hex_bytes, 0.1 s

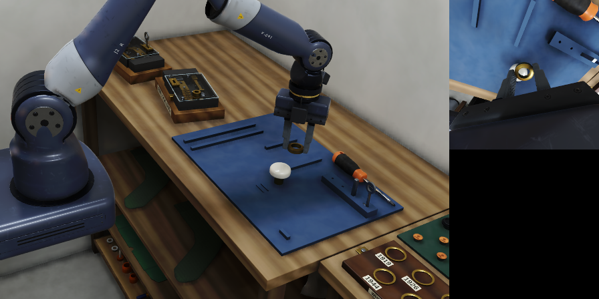R 204 655 1082, 0 100 -1, 95 0 -30, 35. Base. Camera 755, 4 53 85, 100 -7 0

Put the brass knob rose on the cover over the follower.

8D46C67FE80C80F826FEB800800800
